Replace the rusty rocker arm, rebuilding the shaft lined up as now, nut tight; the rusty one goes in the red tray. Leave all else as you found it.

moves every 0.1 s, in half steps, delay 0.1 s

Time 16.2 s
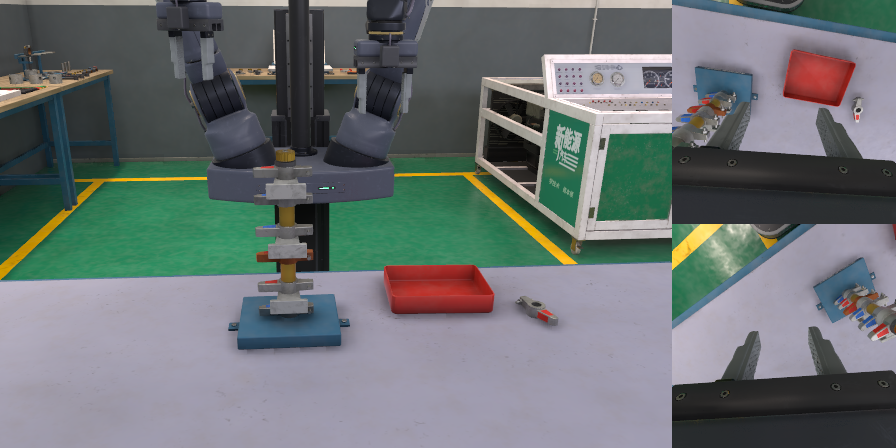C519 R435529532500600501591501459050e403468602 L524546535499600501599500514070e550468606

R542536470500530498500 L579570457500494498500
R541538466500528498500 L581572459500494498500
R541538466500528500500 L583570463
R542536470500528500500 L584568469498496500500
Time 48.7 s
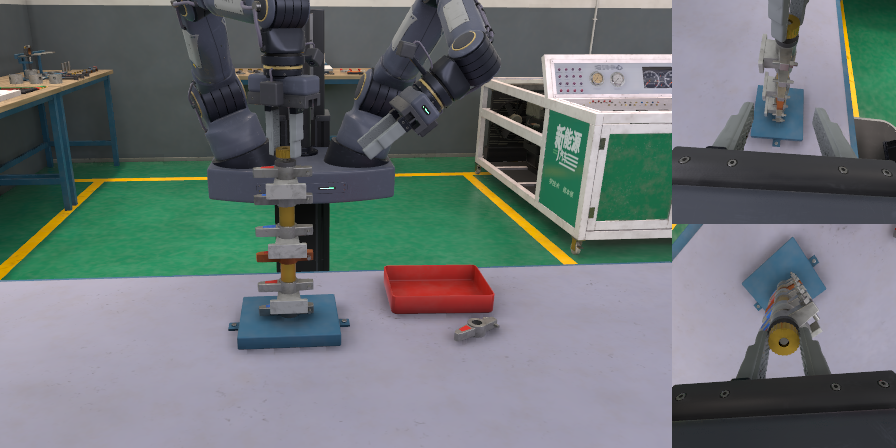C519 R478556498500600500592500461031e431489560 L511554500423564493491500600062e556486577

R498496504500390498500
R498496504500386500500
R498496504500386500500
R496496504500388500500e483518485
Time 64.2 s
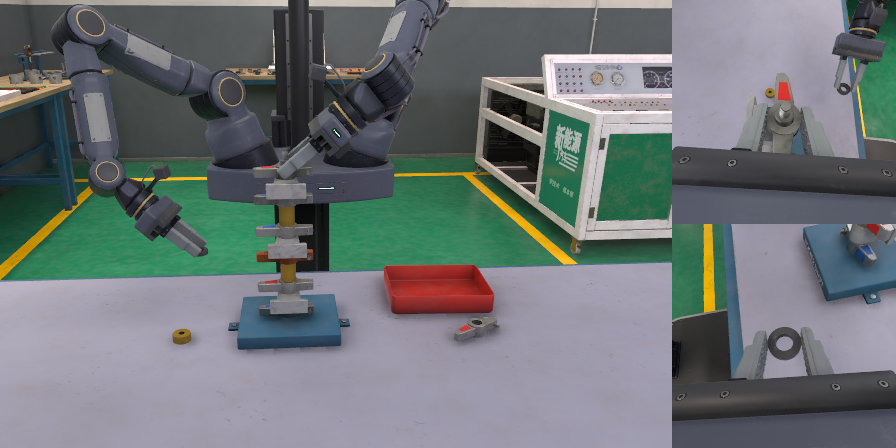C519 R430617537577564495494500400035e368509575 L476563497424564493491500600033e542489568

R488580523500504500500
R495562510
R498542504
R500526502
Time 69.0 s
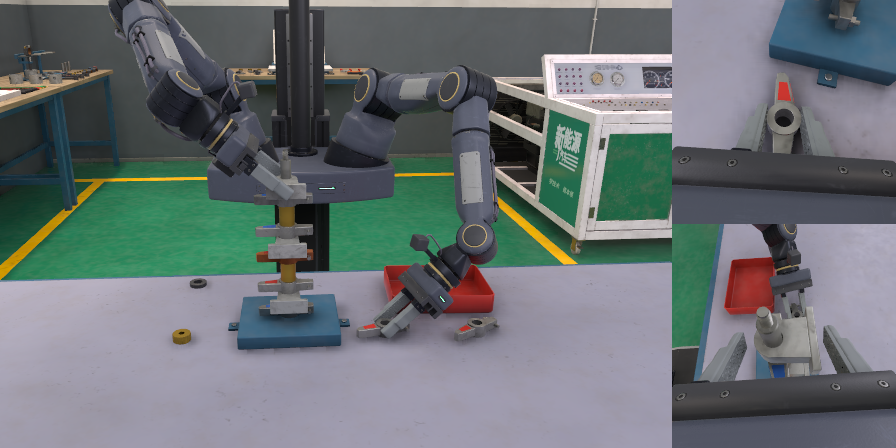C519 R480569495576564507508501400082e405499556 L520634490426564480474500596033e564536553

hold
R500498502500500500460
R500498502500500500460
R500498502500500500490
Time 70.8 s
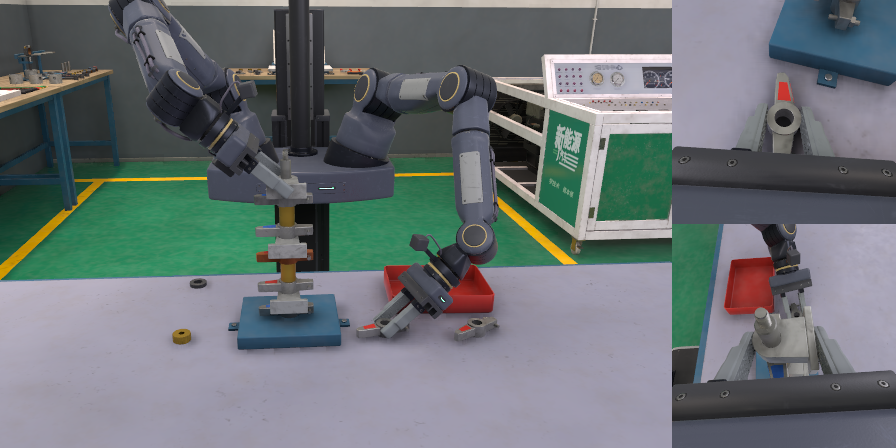C519 R480569495576565507508501400060e405499556 L520634490426564480474500596033e564536553

R502420502
R500406502
R496406504 L500496502
R476426506 L502484502
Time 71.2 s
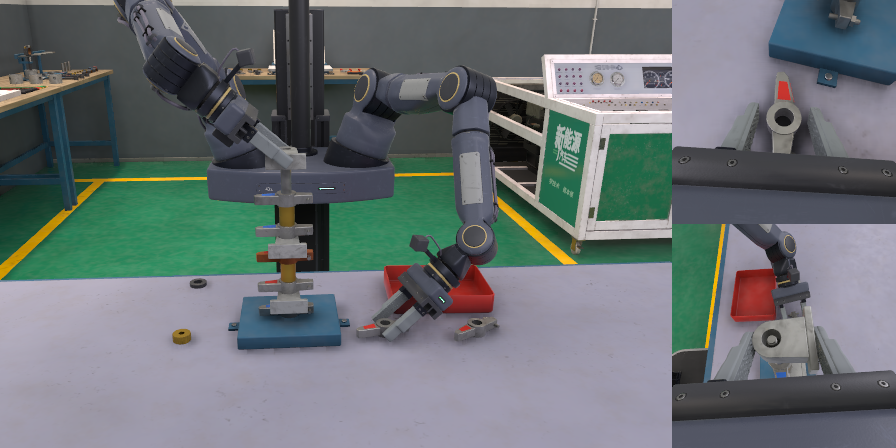C519 R480552495576565507508501400060e407492562 L520634490426564480474500596062e564536553

R453448508 L502468502
R423476511500502498500 L500442504
R401494514500504498500 L495418508500502500500
R391512519500506500500 L481402512500504500500
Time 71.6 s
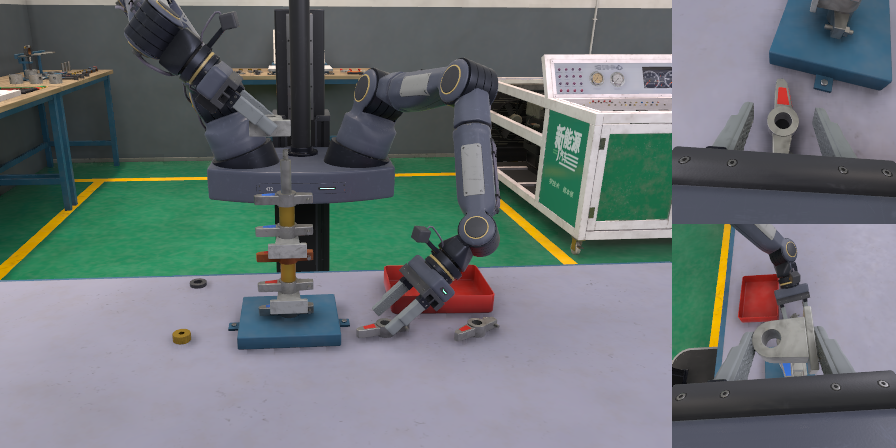C519 R471543496576564506508500400060e403489566 L521628490426564480474500596062e565531554

R392532523 L465394515500506500500
R412558523500504500500 L455394516500508500500
R434582524500504500500e458520506 L453396516500508500500
R454600524500504500500 L451396516500506500500
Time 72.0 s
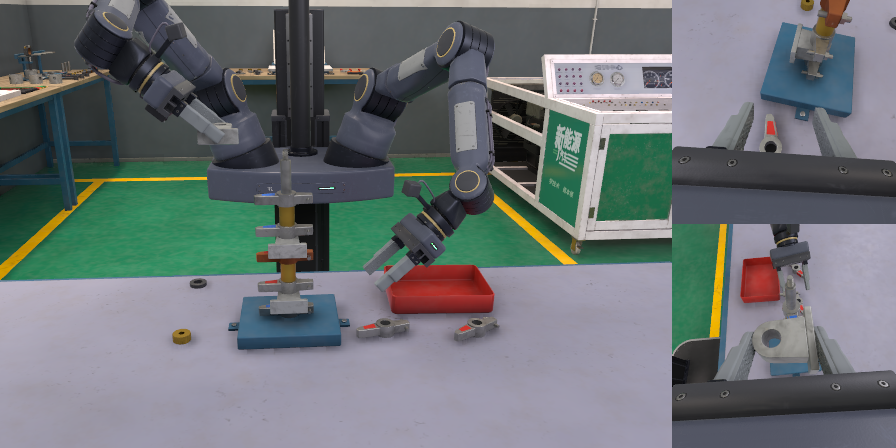C519 R451550500577564503504500400060e394488572 L515608493426564482477500597062e562514558

R466606523500504500500 L451396516500506502500
R474608522500504500500 L453398516500508502500
R474610522500506502500 L453398516500508500500
R474610522 L449404514500508500500
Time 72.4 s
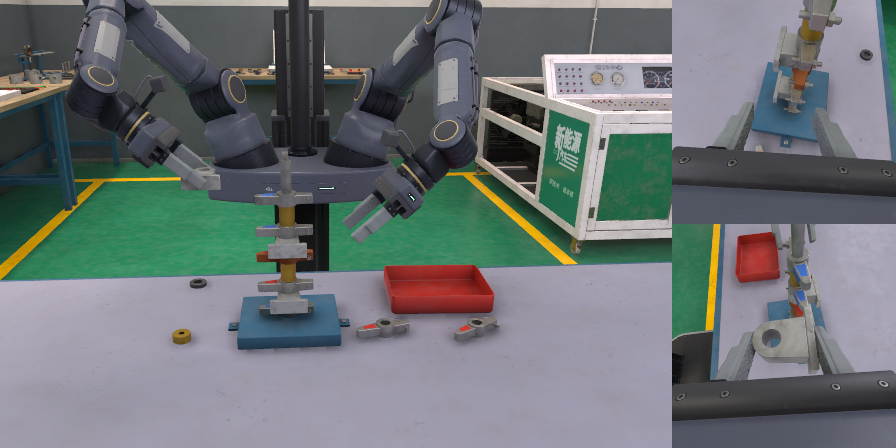C519 R443571504577564501501500400060e387494571 L505587496425564486482500598062e557499564

R474608524500504500500 L447418513500508500500
R474610522500504500500 L436450507500506500500
R474608522500504500500 L424482502500506500500
R474610522500504500500 L420508499500506502500
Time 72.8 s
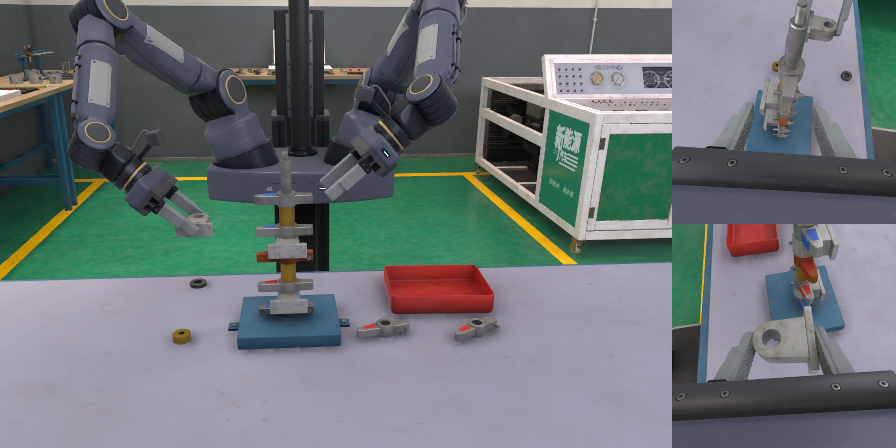C519 R437594509577564499498501400060e381503566 L493571498424565490487500599062e550491569

R474610522500504500500 L425520496500506502500
R476606520500504502500 L446520497
R480602520498504502500e473576488 L464514501500502500460
R485590513498504500500 L484508501500502500460
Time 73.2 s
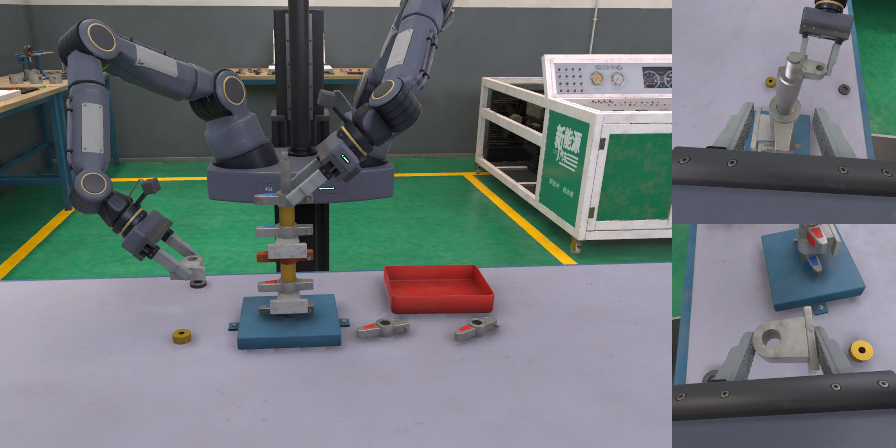C519 R432617513577564497495501400060e376518562 L478574497424564493491500600062e544494565

R493568507500504500500 L496502502498500500460
R498544502
R502526502 L502498502500500500500
R502512502 L502498502500500500460
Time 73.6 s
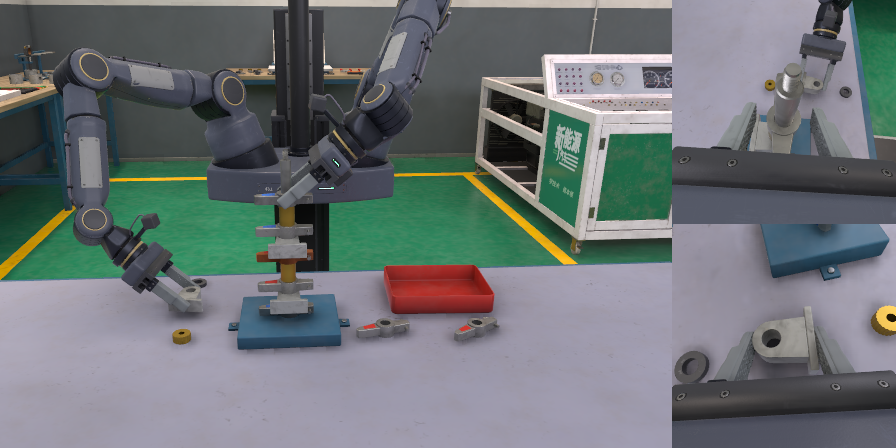C519 R430633515577564495493501400060e372530560 L476575497424564493491500600050e543494564

L502498502500500500465
hold
hold
hold
hold
L500498502
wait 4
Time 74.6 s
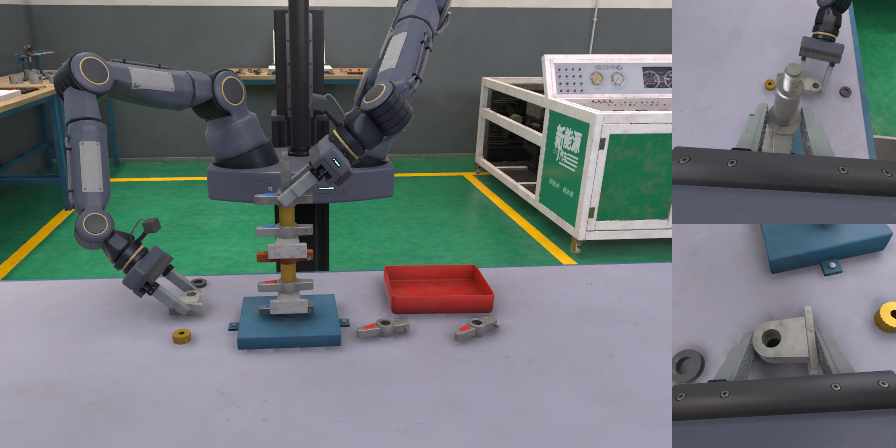C519 R430634514577564495493501400060e373532560 L476575497424564493491500600033e542494564

L504500502
hold
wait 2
R500502502500500500522 L504486502
L504470502
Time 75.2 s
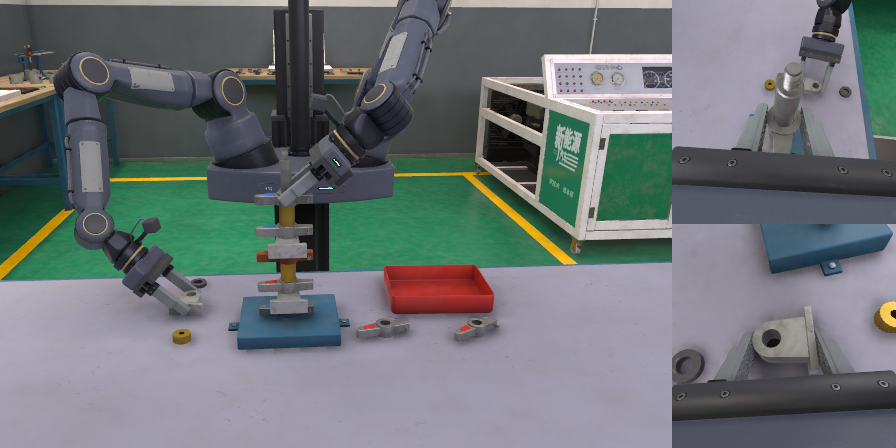C519 R430634514577564495493501400060e373532560 L476575497424564493491500600033e543494564

L504440502
L504418502
L502402502
R504496502 L504402502
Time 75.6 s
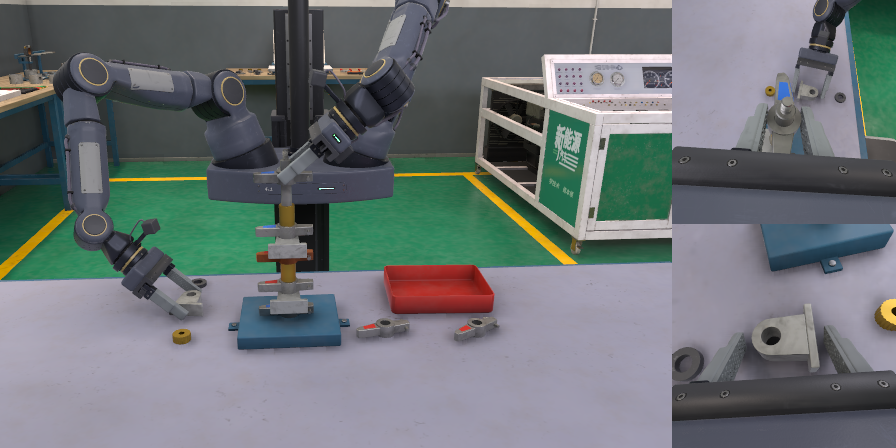C519 R429635514577564495493501400082e372532560 L476563497424564493491500600033e542490567

R500484502 L510406501
R498470502500500500468 L520420498500498500500
R500444498 L542444492500494502500
R507422491 L565470486500490502500
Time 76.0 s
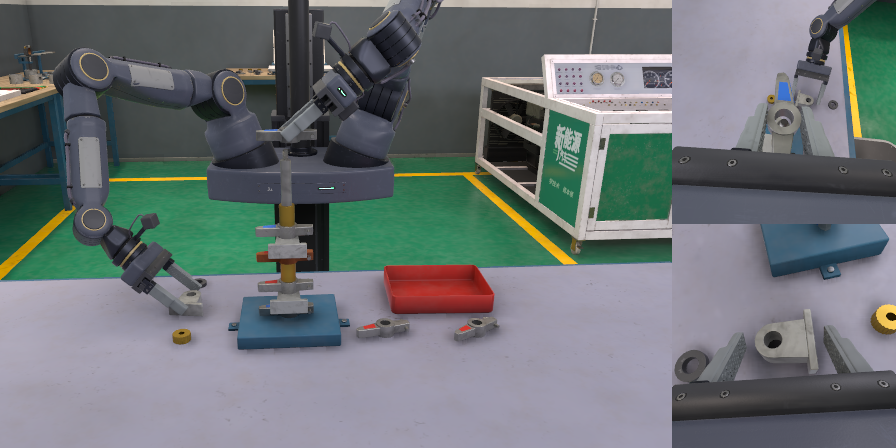C519 R429631515577564495493501400082e372530560 L479545497424565492490500599033e542484573

R527410484498496500500 L591492480500486500500
R546408476500494500500 L604504475500482500500
R558406469500494500500 L608524471500480500500
R560412469500494500500 L596544470498480500500
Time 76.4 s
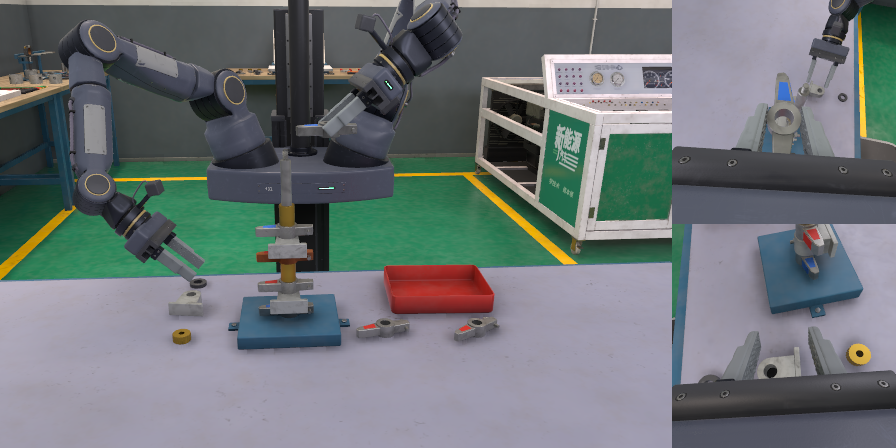C519 R436613510577564497495501400050e377517562 L497544492425564484479500598033e548483576

R560412469500494500500 L574570468498480500500
R561410467500494500500 L557590465500478500500
R562410469500494500500 L541602466500480500500
R560414471500494500500 L534600471500482500500
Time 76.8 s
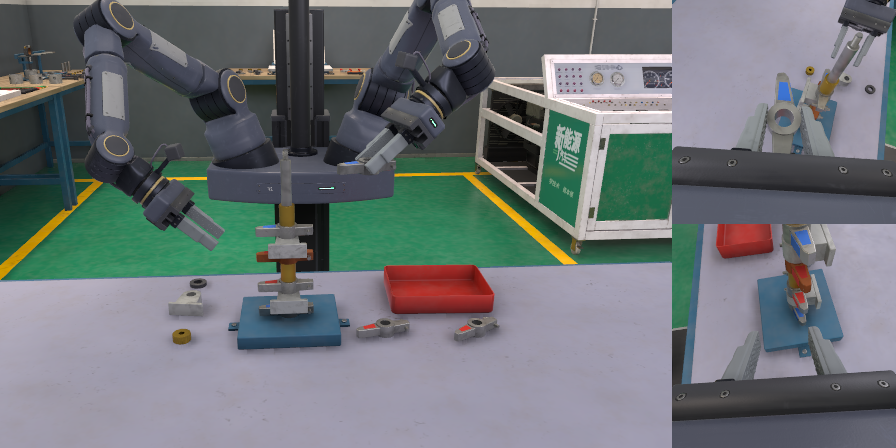C519 R448595503576565500500501400050e386506561 L512560484428564473465500594033e553489572

R560418473500494498500 L530602471500482500500
R564430475498494498500e535488489 L530606469500482500500
R575460484500494500500e535500481 L530604469500482500500
R582490495500494500500e538510475 L530602469498482500500
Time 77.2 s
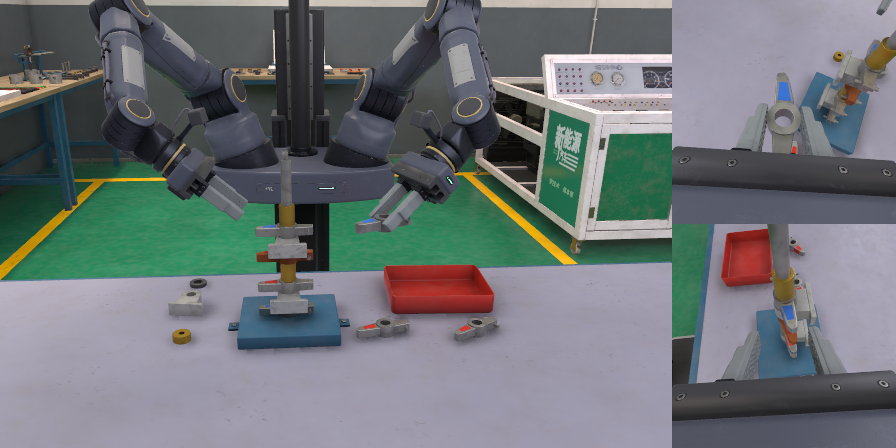C519 R461579497576564503504500400050e394501560 L518582478432564465454499589033e557499565

R583510505500494500500 L532602471498482500500
R571520508 L532602471500482500500
R555520507500496498500 L532602469500482500500
R533516505500498498460 L528602470500482500500
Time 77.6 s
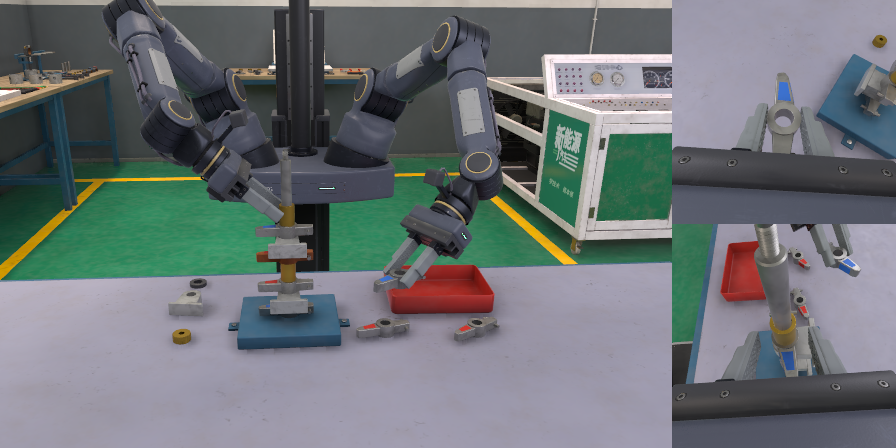C519 R478582498576564507508501400050e403503554 L525607470437564455442499581033e561518556

R514508503498500500460 L528604472500482498500
R506500503498500500460 L524600476500482498500
R500498504500500500460 L517582485498484500500
R498498502500500500468 L509566493498488500500
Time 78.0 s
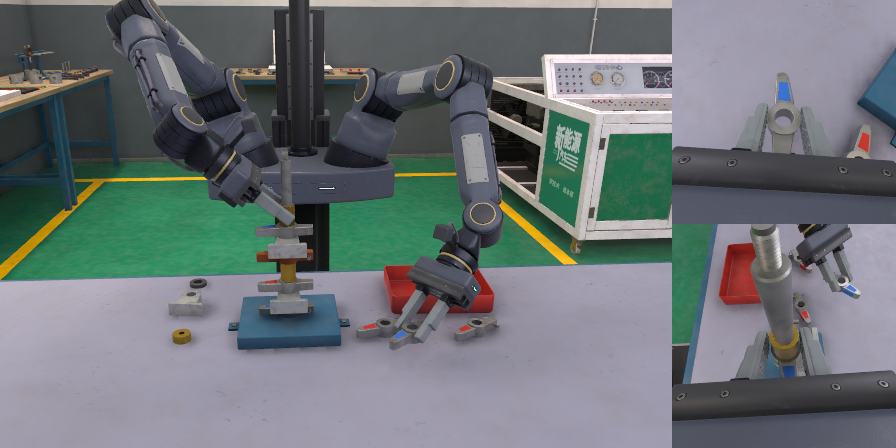C519 R480583498576564506508500400027e404504553 L530625465443565449433500574033e562531552

L502542498498492500500
L500526502500496500500
L500508502500498500500
hold
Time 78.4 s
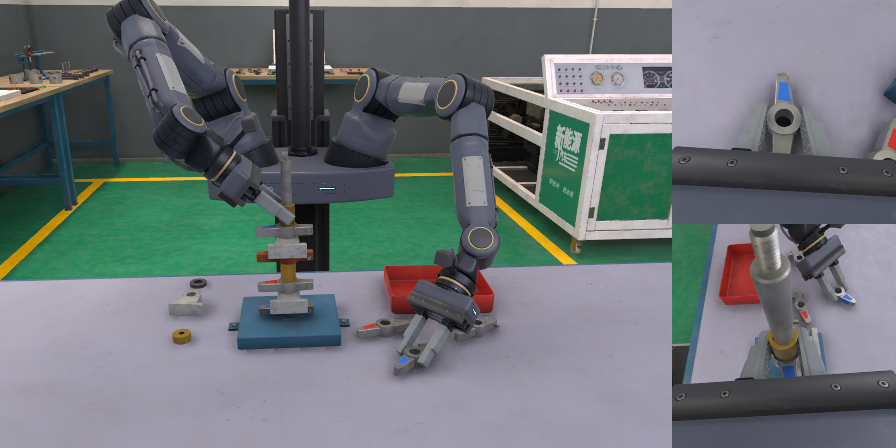C519 R480583498576564507508500400026e404504553 L531634464446564446429500571033e563540552

hold
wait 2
R498486502 L498500502500500500529
R498470502
R498442502
